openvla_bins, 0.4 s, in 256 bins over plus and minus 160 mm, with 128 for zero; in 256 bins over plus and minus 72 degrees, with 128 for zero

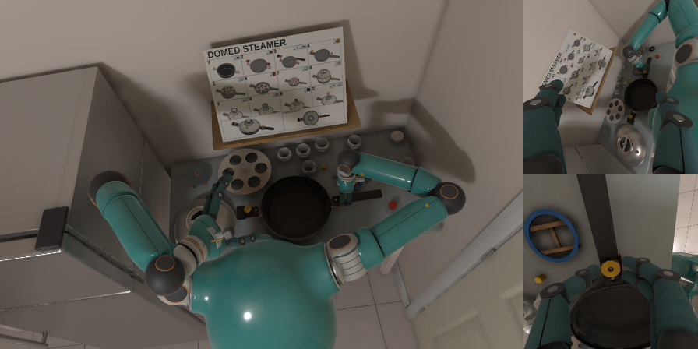R 302 79 1363, 12 53 84, -3 85 -53, 31, tips 0 -25 146, 12 24 147, -12 24 147. L -51 78 837, 53 -44 73, 45 87 21, 126, tips 0 75 145, 12 -74 147, -12 -74 147. Base. Camera 2178, -12 -52 -85

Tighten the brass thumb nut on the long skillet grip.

128 127 129 128 128 128 36 128 132 128 128 123 128 128 123 128 128 128 128 128 128 128 255 128 128 128 128 128 128 128 128 128 128 128 128
